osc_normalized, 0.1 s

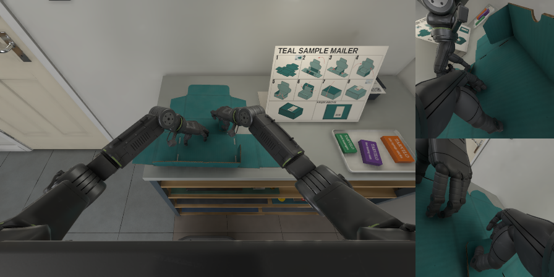R 599 -48 21, 15 15 -98, 71 68 21, 23, tips 16 15 89, 13 65 91, 5 37 63, -9 34 55, -18 32 50. L 513 48 14, 0 -1 -100, -31 95 -1, 68, tips 13 2 104, 17 -76 106, 3 -81 105, -11 -81 102, -23 -80 90. Base. Head 0 57. Camera 120 1 646, 54 0 -84, 0 -100 0

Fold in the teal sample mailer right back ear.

[0.000, -0.001, -0.009, 0.000, 0.000, 0.000, 0.43, 0.000, 0.000, 0.000, 0.000, 0.000, 0.000, 0.000, 0.000, 0.000, 0.000, 0.000, 0.000, 0.000, 0.000, 0.000, 0.000, 0.000, 0.000, 0.000, 0.000, 0.000, -0.72, 0.000, 0.000, 0.000, 0.000, 0.000, 0.000, 0.000, 0.000, 0.000, 0.000, 0.000, 0.000, 0.000, 0.000, 0.000, 0.000, 0.000, 0.000, 0.000, 0.000]
